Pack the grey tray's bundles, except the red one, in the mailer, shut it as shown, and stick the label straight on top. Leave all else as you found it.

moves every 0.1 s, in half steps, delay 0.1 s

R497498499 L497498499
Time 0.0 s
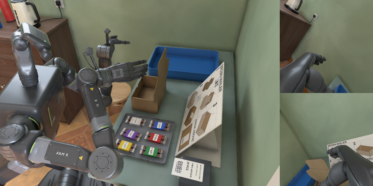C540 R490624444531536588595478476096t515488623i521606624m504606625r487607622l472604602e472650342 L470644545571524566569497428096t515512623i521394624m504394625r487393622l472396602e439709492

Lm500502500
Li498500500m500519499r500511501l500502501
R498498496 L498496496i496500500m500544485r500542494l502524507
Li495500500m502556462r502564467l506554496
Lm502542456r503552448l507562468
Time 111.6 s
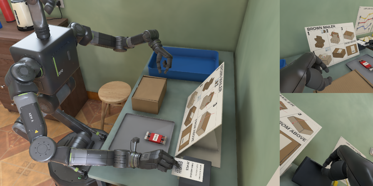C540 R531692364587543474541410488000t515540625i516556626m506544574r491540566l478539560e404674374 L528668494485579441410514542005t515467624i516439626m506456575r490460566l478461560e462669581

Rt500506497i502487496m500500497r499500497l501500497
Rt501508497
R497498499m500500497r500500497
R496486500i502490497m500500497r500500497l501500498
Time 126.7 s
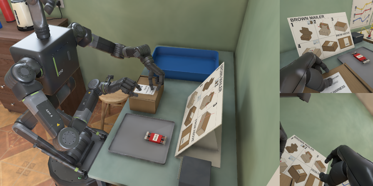C540 R493668451585542469539409486017t515525624i515569625m506543574r490540566l479540559e415687397 L516684478487583446410514542012t513475626i516439626m506456575r490460566l478461560e459678575

L431490515500496500500t500499500
L439504513t504489499
L473514505t505487499
L495520498t504490499
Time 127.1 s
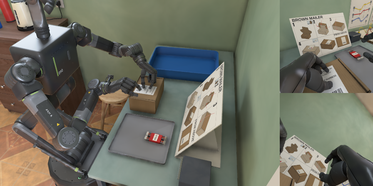C540 R493667451585542469539409486017t515525624i515569625m506543574r490540566l479540559e415687397 L506684481489583446409514540013t512475626i516439626m506456575r490460566l478461560e455678580

L499522498
L499518498
Lt498499499
hold
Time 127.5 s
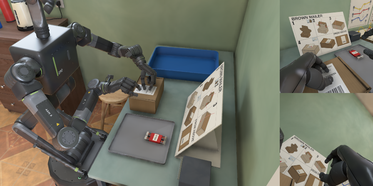C540 R493667451585542469539409486017t515525624i515569625m506543574r490540566l479540559e415687397 L506686481489583445410514540005t518468625i516439626m506456575r490460566l478461560e453679581

L500512496t496500500
L500498496t495500500
L498480496
L474476507t495501500
L441486521t500501500
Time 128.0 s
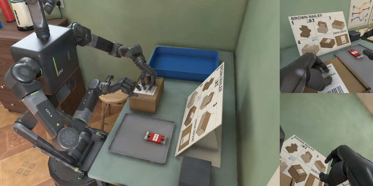C540 R493668451585542469540409486017t515525624i515569625m506543574r490540566l479540559e414687397 L506685481488583446410513540005t514467624i516439626m506456575r490460566l478461560e454679581

L447502518
L475514508t502500500
L496520500
L501522497
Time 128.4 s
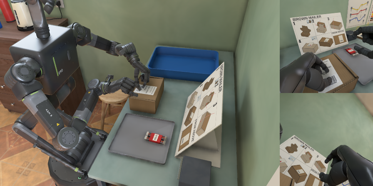C540 R493667451585542469539409486017t515525624i515569625m506543574r490540566l479540559e415687397 L497684484488583446410514540005t514468624i516439626m506456575r490460566l478461560e449679586

L501514497
L499512498
hold
Lt496502501
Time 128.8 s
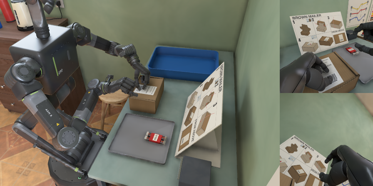C540 R493667451585542469539409486017t515525624i515569625m506543574r490540566l479540559e415687397 L497686484488583445410514540004t518466624i516439626m506456575r490460566l478461560e448679587

L500498496t495503501
L500484496
L498470496t495503501
L499464498t499501500
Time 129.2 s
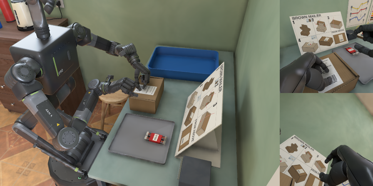C540 R493668451585542469540409486017t515525624i515569625m506543574r490540566l479540559e414687397 L497684484488583446409513540006t514468624i516439626m506456575r490460566l478461560e449679586

L499474498t502499500
hold
L497496499
hold
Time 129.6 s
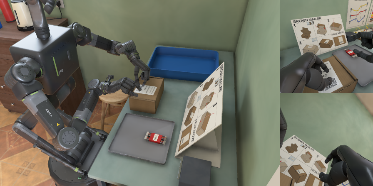C540 R493668451585542469539409486017t515525624i515569625m506543574r490540566l479540559e415687397 L497680484488583446410514540005t515468625i516439626m506456575r490460566l478461560e451677585

hold
hold
hold
L496498497
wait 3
L522476534t500504500i499496500
L543454570t500508500i499492500
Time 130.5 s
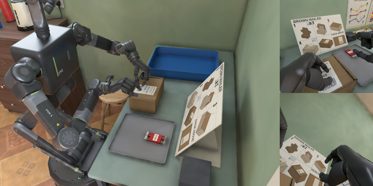C540 R493668451585542469539409486017t515525624i515569625m506543574r490540566l479540559e415687397 L497680484488583446410514540005t515468625i516439626m506456575r490460566l478461560e451677585

L554446587
L554448587
L553448585
L550450584
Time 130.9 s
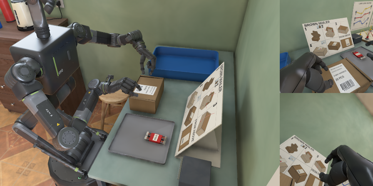C540 R493668451585542469539409486017t515525624i515569625m506543574r490540566l479540559e414687397 L509669503488583446410514540017t515475625i515431626m506456575r490460566l478461560e450664598

L551454586
L548456581
L529472548
hold
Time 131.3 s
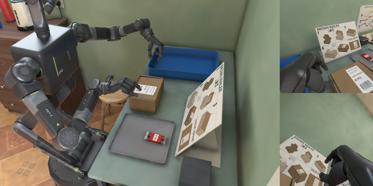C540 R493668451585542469539409486017t515525624i515569625m506543574r490540566l479540559e414687397 L519661520488583446410514540017t515476625i515431626m506456575r490460566l478461560e449658602

L499498498
hold
hold
hold
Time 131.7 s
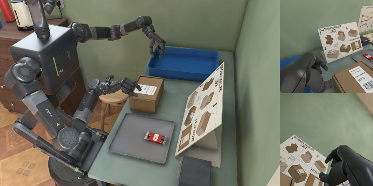C540 R493668451585542469539409486017t515525624i515569625m506543574r490540566l479540559e414687397 L520659522488583446410514540017t515476625i515431626m506456575r490460566l478461560e449657602

hold
hold
hold
hold
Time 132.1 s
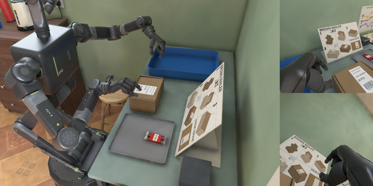C540 R493668451585542469539409486017t515525624i515569625m506543574r490540566l479540559e414687397 L520659522488583446410514540017t515476625i515431626m506456575r490460566l478461560e449657602

hold
hold
hold
hold
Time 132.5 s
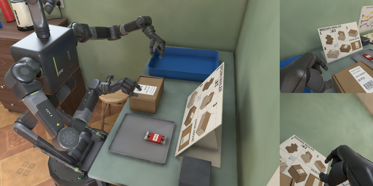C540 R493668451585542469539409486017t515525624i515569625m506543574r490540566l479540559e414687397 L520659522488583446410514540017t515476625i515431626m506456575r490460566l478461560e449657602

done
